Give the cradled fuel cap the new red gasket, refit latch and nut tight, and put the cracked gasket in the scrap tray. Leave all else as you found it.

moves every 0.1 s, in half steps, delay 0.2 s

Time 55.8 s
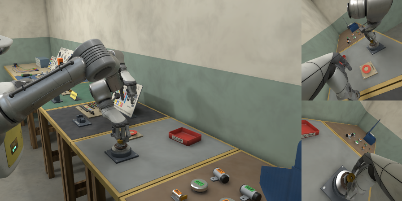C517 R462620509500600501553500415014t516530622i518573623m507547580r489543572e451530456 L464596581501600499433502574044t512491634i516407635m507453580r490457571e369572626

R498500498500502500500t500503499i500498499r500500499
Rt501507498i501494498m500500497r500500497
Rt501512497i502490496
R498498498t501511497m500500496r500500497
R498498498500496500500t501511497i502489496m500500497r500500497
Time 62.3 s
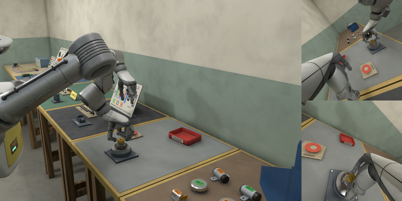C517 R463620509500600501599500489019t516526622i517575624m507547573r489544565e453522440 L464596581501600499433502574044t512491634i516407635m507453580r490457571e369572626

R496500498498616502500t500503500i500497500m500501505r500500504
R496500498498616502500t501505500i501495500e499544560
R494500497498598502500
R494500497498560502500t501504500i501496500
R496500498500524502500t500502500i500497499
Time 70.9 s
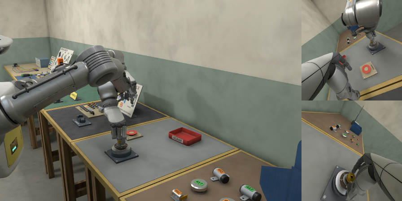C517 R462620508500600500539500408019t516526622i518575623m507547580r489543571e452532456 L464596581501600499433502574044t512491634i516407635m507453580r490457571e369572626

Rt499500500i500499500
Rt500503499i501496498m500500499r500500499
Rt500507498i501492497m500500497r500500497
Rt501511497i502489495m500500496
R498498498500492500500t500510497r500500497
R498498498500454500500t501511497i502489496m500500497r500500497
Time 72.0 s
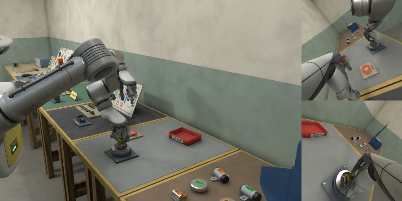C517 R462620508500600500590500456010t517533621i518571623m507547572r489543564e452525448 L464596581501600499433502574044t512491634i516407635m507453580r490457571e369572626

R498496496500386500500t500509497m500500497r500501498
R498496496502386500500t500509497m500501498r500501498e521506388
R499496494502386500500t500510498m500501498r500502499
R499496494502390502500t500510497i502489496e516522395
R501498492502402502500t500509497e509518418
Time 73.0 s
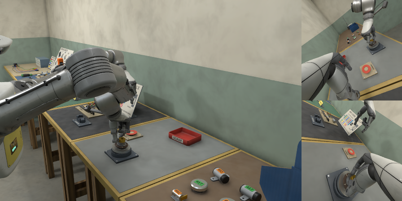C517 R461619508502600499529500596006t517535621i519565622m507548567r489546561e459531406 L464596581501600499433502574044t512491634i516407635m507453580r490457571e369573626

Rt499505499i500496498
Rt499503500i500497499
Rt499502500i500498499
R500500498500500500500t499502500i500499500
Rt499502500
R500500498t499505500i500496500
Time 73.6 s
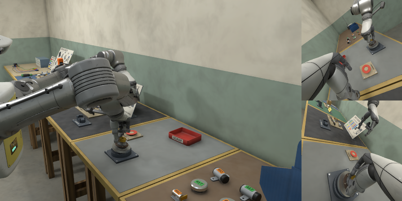C517 R461619509501600500525500597005t517535621i519565622m507548567r489546561e460534405 L464596581501600499433502574044t512491634i516407635m507453580r490457571e369573626

Rt500505499i501496499
R498498498500500500500t500505499
Rt500506499i501495498
Rt500506499
Rt499505499
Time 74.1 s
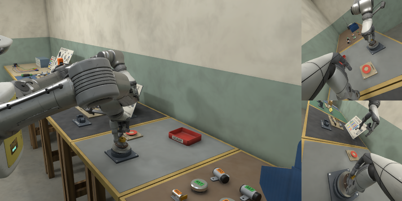C517 R461618509502600500524499597004t517537621i519565623m507548567r489546561e460534405 L464596581501600499433502574044t512491634i516407635m507453580r490457571e369573626

Rt500506498i501494498
R498498498500500500500t500506498
Rt500506498
Rt500505499i500496499
Rt500504499i500497499
Rt500504499i500497499
R504502496500504502500t500502500i500499500m500500502r500500501
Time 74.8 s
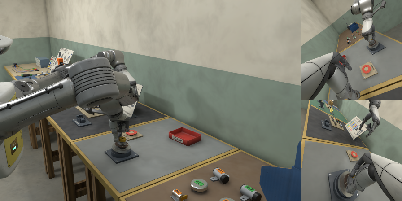C517 R461618509502600500523499597000t518540621i519560622m507548567r489546561e460533405 L464596581501600499433502574044t512491634i516407635m507453580r490457571e369572626

R511504495500508502500t500499500i500502501m500499503r500498505
R511504495500508502500t499493501i499508502m500500507r500498508
R508504497500506502500t498489502i498512503m500499510r500499506
Rt497483503i498515502r500499506
R504504496500504500500t497480503i498513501m500499504
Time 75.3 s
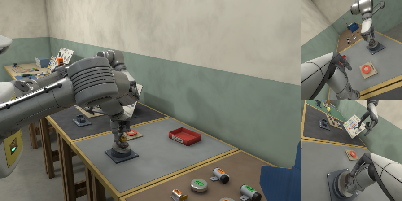C517 R462618509500600500527500596001t518539620i519566623m507547575r489544568e460533405 L464596581501600499433502574044t512491634i516407635m507453580r490457571e369573626

R503504494500514500500m500500502
R496498496500526500500t499497500i499503500
R492498497500544500500t501503500i500499500e488468533
R494498499500564500500e491474545
R498498500500582500500
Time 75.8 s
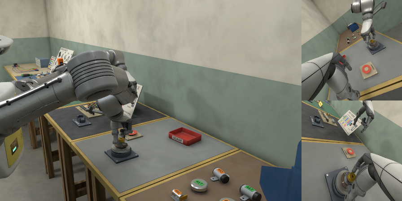C517 R462619508500600500544500590024t515522623i517578624m507547580r489544571e458528409 L464596581501600499433502574044t512491634i516407635m507453580r490457571e369572626

R500498500500594498500
R500496500500584498500
R498496498498550498500
hold
R498500496
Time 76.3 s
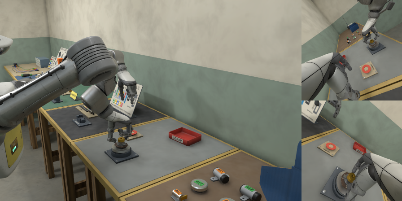C517 R462619509500600501590500543022t515524623i517577624m507547580r489544571e456523424 L464596581501600499433502574044t512491634i516407635m507453580r490457571e369573626

hold
hold
hold
hold
R498500498
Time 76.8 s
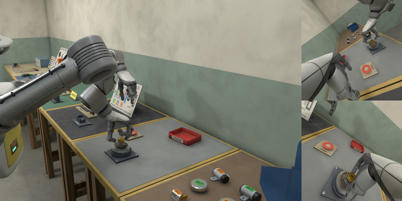C517 R462619508500600500591500542022t515524623i517577624m507547580r489544571e455523425 L464596581501600499433502574044t512491634i516407635m507453580r490457571e369573626

hold
hold
hold
R502500500495500508500
R506500503492500515500
R506500503495500511500
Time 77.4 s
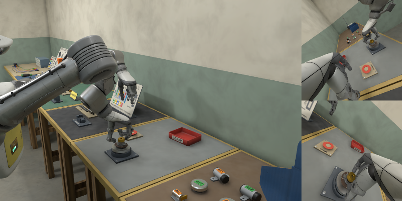C517 R462619508498600499591502542021t515524623i517577624m507547580r489544571e456523425 L464596581501600499433502574044t512491634i516407635m507453580r490457571e369573626

R502500498497500506500
hold
hold
hold
Rt501504500i501496500
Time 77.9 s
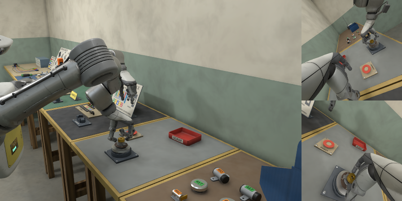C517 R463620509492600496590509542021t515524623i517577624m507547580r489544571e457524425 L464596581501600499433502574044t512491634i516407635m507453580r490457571e369573626

Rt501506500i501494500
Ri501494500
Rt501506500i500495500
Rt500503499i500497499
Rt500507498i501493497m500500497r500500497
Rt501510496i502489495
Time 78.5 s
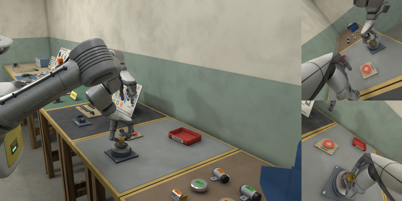C517 R463620509492600496590509542012t516531623i518571624m507547580r489544571e457524425 L464596581501600499433502574044t512491634i516407635m507453580r490457571e369573626

Rt501511496i502489495m500500496r500500497
R498498498502500498500t501512496i502488495m500500497r500500497
R498496498503500494500t501512497m500500497r500500497
R498496498505500492500t501511497m500500497r500500497
R498496498505500492500t501511497m500500497r500501497
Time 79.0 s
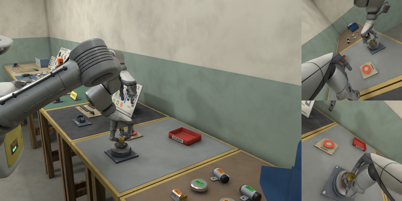C517 R463620509494600496590507542010t517532622i518570623m507547574r489544566e456524425 L464596581501600499433502574044t512491634i516407635m507453580r490457571e369573626

R496496498505500494500t500511497m500500497r500501497
R496498498503500494500t500511497m500500497r500501497
R496500496503500494500t500511497m500500497r500501497
R494500495t500511497m500501498
Rt500511497m500501498r500501499
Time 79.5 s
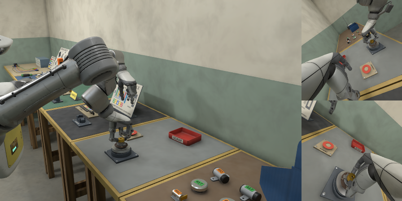C517 R463620509499600500591501543010t517532622i518570623m507547570r489545562e456523425 L464596581501600499433502574044t512491634i516407635m507453580r490457571e369573626

R496498498t500512497m500501499r500501499
Rt500512497
Rt500512497
Rt500511496
Rt500511496
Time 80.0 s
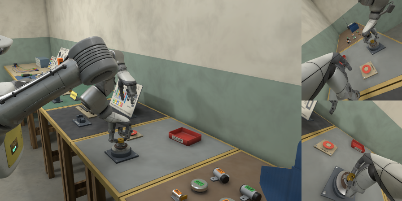C517 R462620509500600500591500543011t517532622i518570623m507548568r489546560e456523425 L464596581501600499433502574044t512491634i516407635m507453580r490457571e369573626

Rt500511496
Rt500511497
Rt500511497
R498496496t500511497
Rt500511497
Rt500511496
Rt500512496
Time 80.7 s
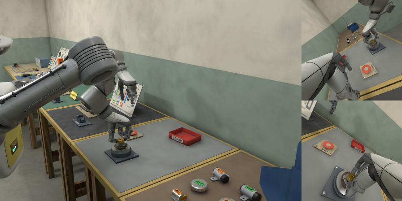C517 R462620508500600500591500543011t517532622i518570623m507548568r489546560e456523425 L464596581501600499433502574044t512491634i516407635m507453580r490457571e369573626

R498496498t500512496
R498496498500506498500t500511497e497494510
R498496498500538500500t500511497e491492541
R498496498500572500500t500511497
R496496500500592500500t500512496
R496496500500594498500t500512496
R498496498500596498500t500512496
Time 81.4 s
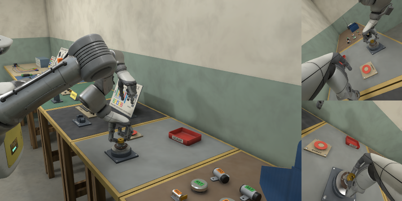C517 R463620508500600500599500510011t517532622i518570623m507548568r489546560e454522436 L464596581501600499433502574044t512491634i516407635m507453580r490457571e369572626

R498496498500596500500t500512496e488522573
R498496498498596500500t500512496
R496496498498594500500t500511497
R496498498500594500500t500511497
R498498498500588500500t500511497
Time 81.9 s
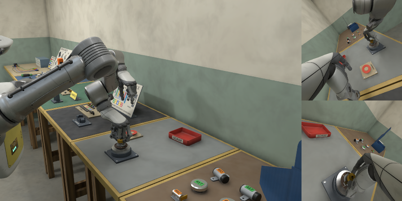C517 R462620508500600500573500432011t517532622i518570623m507548568r489546560e451528453 L464596581501600499433502574044t512491634i516407635m507453580r490457571e369573626

R500498498500556500500t500512496i502488496
R498498498500522500500t500512496
Rt500512496
Rt500511496
Rt500511496i502489495
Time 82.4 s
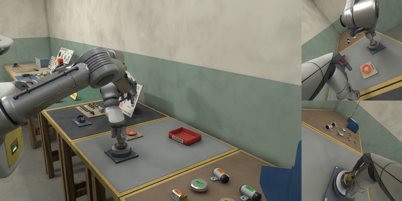C517 R462620508501600500531500405011t517532622i518570624m507548568r489546560e452533457 L464596581501600499433502574044t512491634i516407635m507453580r490457571e369573626

R500496498500486500500t500510497i502489496
R498496498500444500500t500510497
R498496498500406500500t500511496i502489495e493460473
R496496498500388500500t500511497
R498494496500384500500t500511497
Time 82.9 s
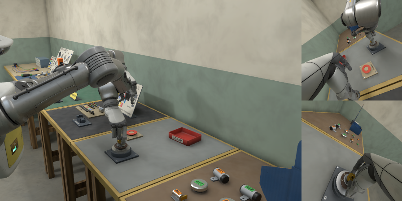C517 R462620508500600500554500416011t517532622i518570624m507548568r489546560e452529454 L464597581501600499433502574044t512491634i516407635m507453580r490457571e369573626

R498496498500384500500t500511496i502488495
R498496498502384500500t500511496e514480411
R498496498502384500500t500511496
R498494498502384500500t500511496
R498496498502384500500t500511496e521518386
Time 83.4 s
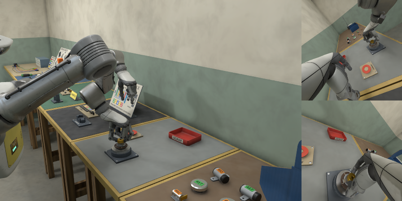C517 R462620508500600500600500504011t517532622i518570624m507548568r489546560e454522434 L464596581501600499433502574044t512491634i516407635m507453580r490457571e369573626

R498496496502388500500t500511496
R498496496502404502500t500511497e509520420
R498498498502418502500t500511497
R500498498502430502500t500511497
R502496498504452502500t500511497
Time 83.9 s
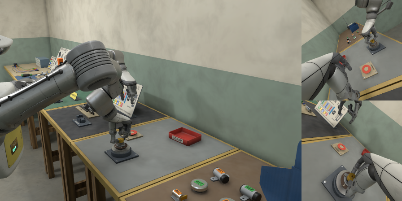C517 R462620508501600499555501583011t517532622i518570624m507548568r489546560e457526412 L464596581501600499433502574044t512491634i516407635m507453580r490457571e369573626

R502494498504476502500t500511497
R498492498504490500500t500511497
R498494498502498500500t500511497
Rt500511497
R498498498t500511497
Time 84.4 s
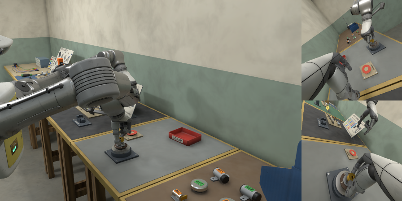C517 R462619508501600500527499596011t517532622i518570624m507548568r489546560e460534405 L464596581501600499433502574044t512491634i516407635m507453580r490457571e369573626

R498498498t500511497
Rt500511497
R498494498t500511497e500498504
R498482496t499511497e496492498
R501470492500502500500t499511497
R506474485500510500500t499511497
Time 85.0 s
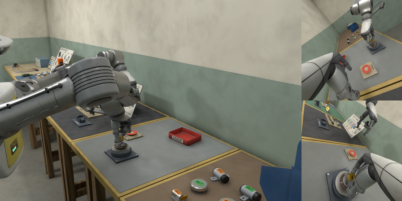C517 R463618508500600500528500596011t517532622i518570624m507548568r489546560e459532405 L464596581501600499433502574044t512491634i516407635m507453580r490457571e369573626

R513486477500520500500t499511497
R518496468500530500500t499511497
R520504462500536500500t499511497
R523508458500538500500t499511497
R525508456498538500500t499511497e486476498
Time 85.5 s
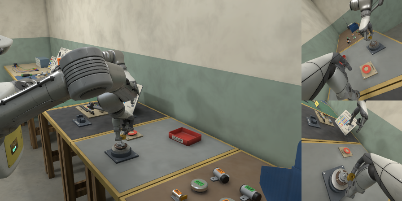C517 R466615502500600501546500589011t517532622i518570624m507548568r489546560e456526402 L464596581501600499433502574044t512491634i516407635m507453580r490457571e369573626

R525508454498538500500t499511497e488480499
R523510458500538498500t499511497
R520514462500538498500t499511497
R520518466498538500500t499511497
R517522470498530500500t499511497
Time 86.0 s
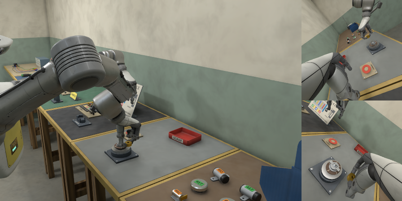C517 R473618492500600501573499568011t517532622i518569624m507548568r489546560e453521400 L464596581501600499433502574044t512491634i516407635m507453580r490457571e369572626

R513530475498522500500t499511497
R508544481t499511497
R504554486500504500500t499511497
R501546492t499511497e517526514
R498530496t499511497e512520515
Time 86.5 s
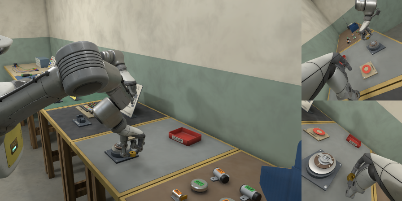C517 R476628486500600500584500555011t517532622i518569624m507548568r489546560e456526401 L464596581501600499433502574044t512491634i516407635m507453580r490457571e369572626

R498512500t499511497
Rt499511497
R498498498500500498500t499511497
Rt499511497
Rt499511497
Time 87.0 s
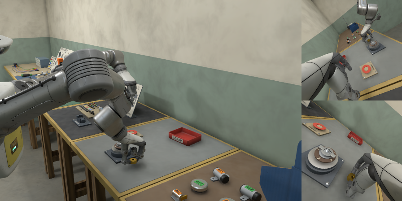C517 R477632486500600500584500555011t517532622i518569624m507548568r489546560e457529402 L464596581501600499433502574044t512491634i516407635m507453580r490457571e369572626

Rt499511497
R498502498t499511497
R498506498t499511497
R498510498t499511497
R500508498t499511497
R498508498t499511497
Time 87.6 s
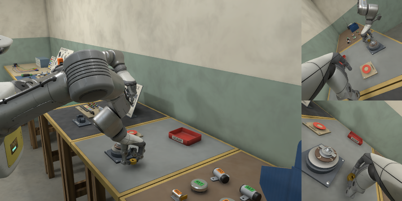C517 R477633486500600500584500555011t517532622i518569624m507548568r489546560e458530403 L464596581501600499433502574044t512491634i516407635m507453580r490457571e369572626

R498508498t499508498i501491497
R498504498500502500500t500502499i501497499
Rt500499500i500501500
hold
Ri500501500
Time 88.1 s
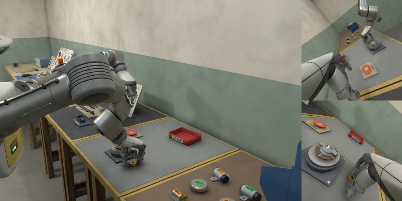C517 R477635486500600500584500554012t516530622i518570624m507548568r489546560e459531403 L464596581501600499433502574044t512491634i516407635m507453580r490457571e369572626

Rt500499500i500501500
Rt499497500i499504500
Rt499493500i499508500m500499504r500499504
Rt499492500i498511500m500499506r500497507
R498500498t499495500i498509500m500500506r500497507
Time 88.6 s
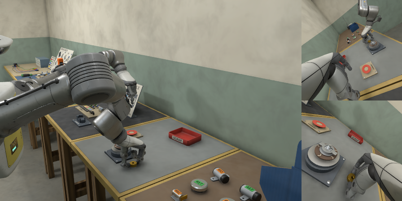C517 R477635486500600500584500554017t516528622i518573624m507548568r489546560e459531403 L464596581501600499433502574044t512491634i516407635m507453580r490457571e369572626

Ri499506499m499500507r500499506
R498502498m499500506r500500504
Ri500501500r500500503
Rt500504500i500496500
Rt500509499i501490499m500500498r500501498
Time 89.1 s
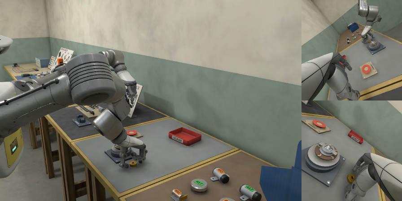C517 R477635486500600500584500554028t515522622i516584623m506547579r489543570e459531403 L464596581501600499433502574044t512491634i516407635m507453580r490457571e369572626

R498490498t501512497i502487497m501500497r500500497
R498476498t500509498i501489498m501500497r500500497
R498454500t499493501i499504502m500500503r500499503
R496438502t498489502i498509503
R493442505i499508502r500500503
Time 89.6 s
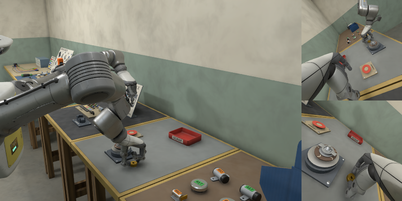C517 R477632486500600500584500554010t517533620i518571621m507547576r489544568e457528402 L464596581501600499433502574044t512491634i516407635m507453580r490457571e369572626

Rm500500501
Rt500499500
R500500498
hold
hold
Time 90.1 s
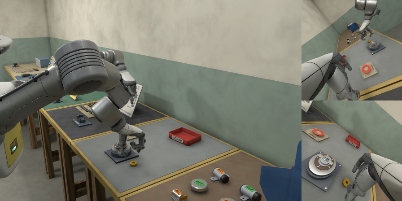C517 R476624487500600500584500554026t515522622i517580624m507547580r489543571e455524401 L464596581501600499433502574044t512491634i516407635m507453580r490457571e369572626

R496484502
R491472507
R481464524
R469466543
R457472564
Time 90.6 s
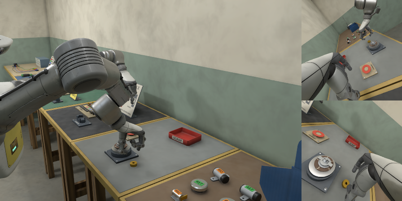C517 R475620488500600500584500554026t515522622i517580624m507547580r489543571e453521402 L464596581501600499433502574044t512491634i516407635m507453580r490457571e369572626

R450480573500498500500e500484576
R452488569e498486576
R460494556
R472510535
R484526518
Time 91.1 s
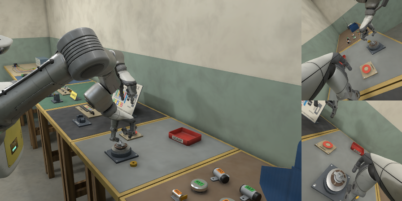C517 R464615505500600500584500555026t515522622i517580624m507547580r489543571e452517419 L464596581501600499433502574044t512491634i516407635m507453580r490457571e369572626

R495530508
R498526500
R498514498
hold
hold
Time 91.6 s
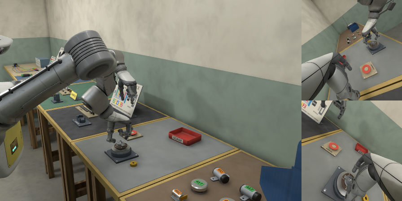C517 R462621509500600500584500555026t515522622i517580624m507547580r489543571e454520425 L464596581501600499433502574044t512491634i516407635m507453580r490457571e369572626

hold
R498504496
R500510496500498500500
R500514498
R498512498
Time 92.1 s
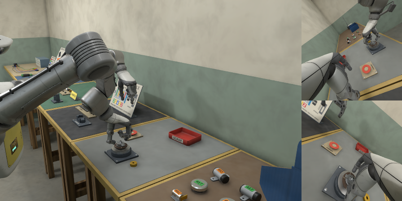C517 R462622509500600500583500555026t515522622i517580624m507547580r489543571e455521425 L464596581501600499433502574044t512491634i516407635m507453580r490457571e369572626

hold
hold
hold
Rt500503500i500496500
Rt501507500i501493500
Rt502510500i501490500
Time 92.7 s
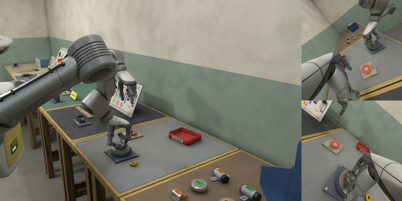C517 R462624509500600500583500555026t515522622i517580624m507547580r489543571e455522425 L464596581501600499433502574044t512491634i516407635m507453580r490457571e369572626

Rt501506500i501495500
Rt500500499i500499500
Rt500504499i500495498m500500499r500500499
Rt500507498i501492497m500500496r500500497
Rt501510498i502490496
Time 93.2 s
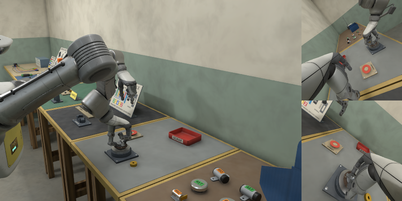C517 R462624509500600500583500555017t516527622i518574624m507547580r489543571e455522425 L464596581501600499433502574044t512491634i516407635m507453580r490457571e369572626

Rt501510497m500500497r500500497
Rt501511497i502489496m500500497r500500497
Rt501511497m500500497r500500497
Rt501511497m500500497r500500497
Rt501511497m500500497r500501497
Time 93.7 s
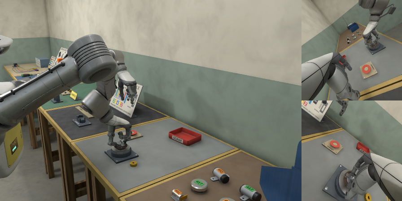C517 R462624509500600500583500555017t516527622i518573624m507547575r489543567e455522425 L464596581501600499433502574044t512491634i516407635m507453580r490457571e369572626

R498496498
R498490498t501511497m500500497r500501497
R498482498 L497498490
R498478498t501511497m500501497r500501498 L497500475
R498472498 L497504453
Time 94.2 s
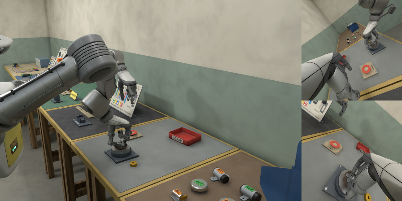C517 R462623509500600500583500555017t516527622i518573624m507547570r489544562e455521425 L464596581501600499433502574044t512491634i516407635m507453580r490457571e369572626

R500462496 L497506435
R510458485t501511498r500502499e489480471 L497508417
R526464465e491484453 L497512403
R543476442 L496512393
R556488428 L496512389
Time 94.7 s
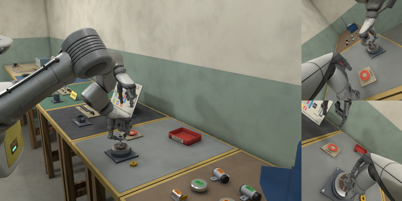C517 R463614508500600500583500555017t516527623i518573624m507548568r489546560e452517418 L463598566501600499433501574044t512491634i516407635m507453580r490457571e375575625

R561496420 L496514389
R563500418 L496514391
R561500420e493520421 L496514393
R559500422e490520426 L496514391
R552498429e489520436 L496520395
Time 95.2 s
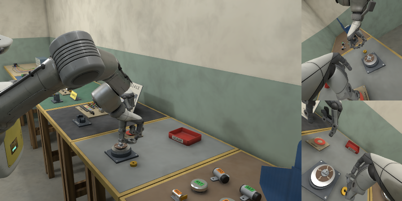C517 R478612489500600500583500556017t516527623i518573624m507548568r489547560e451520396 L463602538501600499433501574044t512491634i516407635m507453580r490457571e392580618

R545498441e492520447 L495532401
R535500456e496518465 L495542415
R523500470 L495544435
R512498483 L497540455
L497530473
